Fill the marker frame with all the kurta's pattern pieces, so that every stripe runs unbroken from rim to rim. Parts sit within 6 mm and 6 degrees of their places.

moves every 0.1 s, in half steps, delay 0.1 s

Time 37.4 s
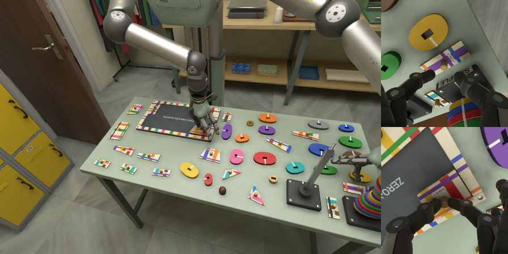C545 R498661411500600500568500427007t500487644i523578645m500512646r477578645e435557431 L627661334483598491551501414026t500523645i523401632m500479647r477398629e594555400

R497498505 L495494510
hold
hold
R499498501
hold
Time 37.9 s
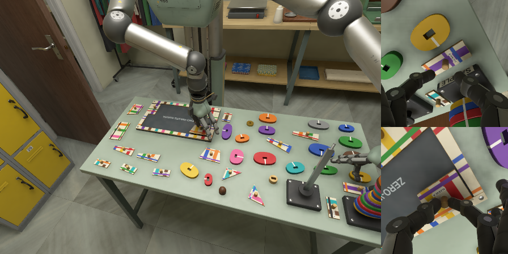C545 R498661411500600500568500427007t500487644i523578645m500512646r477578645e434557431 L627660334483598491552500414026t500523645i523401632m500479647r477398629e595554401

L497502503t500497500m500504500
R500500503500498500500 L496514501t500495500m500506500
R500504503 L494524500t500495500m500506500
R500508503 L496524501t500495500m500506500
R499510501 L497516505t500495500m500506500
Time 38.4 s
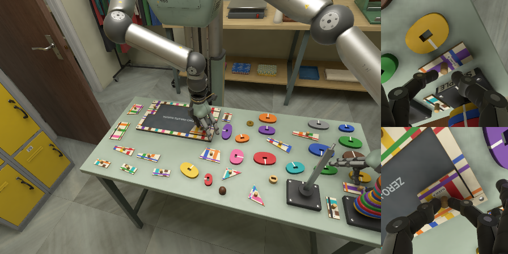C545 R498662411500600500569500427007t500487644i523578645m500512646r477578645e435557431 L626665333483598491551501414017t500519645i523401632m500484647r477398629e592559400

R500508500 L498506507t500495500m500506500
R501506499t500504499m500493498 Lt500495500m500506499
Rt500501500m500499500 Lt500499500m500503499
R501500499t500499500m500501500 Lt500497499i500498498m500507497r500501500
Lt500494497i500501500m500512495r500504503
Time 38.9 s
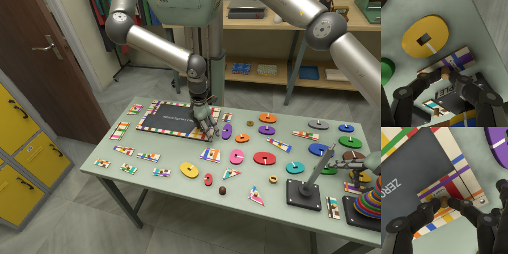C545 R498664411500600500569500427008t500486645i523578645m500512646r477578645e436559432 L627667333483598491552501414008t500515645i523401632m500489647r477398629e590563400

Rt500500499m500501499 Lt500491496i500504503m500514494r500506505
R500500503t500500499m500502500 Li500505504m500512494r500506505
Rt500496499m500505500 Li500504503m500513494r500506505
Rt500492500i500512494m500508501r500512494 Lt500491497i500503502r500506505
Rt500492500i500516491r500516491 Lr500507505
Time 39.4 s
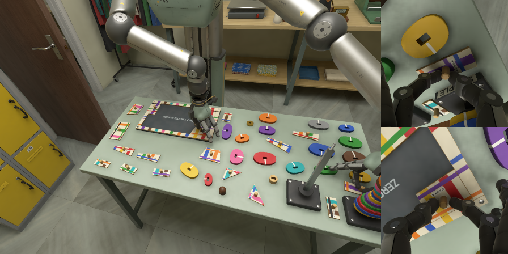C545 R498664410500600500569500427015t500482644i523578645m500515646r477578645e436559432 L627667333483598491552501414005t500514645i523409639m500491646r477405636e590563400

Rt500496500i500519488r500519488
R498496504
R497482503i500509493r500509493 L495480507i500498499r500504502
R496466501 L494462508m500513495r500504502
R487466504500498500500i500503497r500503497 L486460515500496500500r500504502
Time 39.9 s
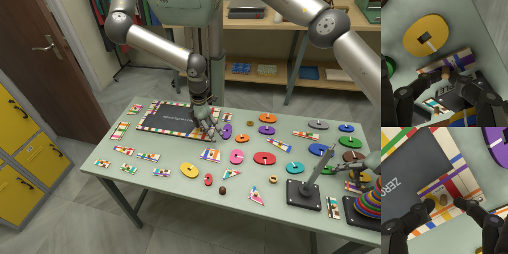C545 R498663410500600500569500427026t500477644i523599632m500521647r477599632e435558431 L627666333483598491551501414005t500514645i523413641m500491646r477412641e591561400

R474474501500494500500 L476468524500494500500r500505502
R457486500500490500500i500502498r500502498 L458474537500492500500
R441494499500488500500 L442476546500488500500r500505502
R431498497500486500500e449480500 L425480554501484501500
R428498497500486500500e446480503 L412484560501482501500
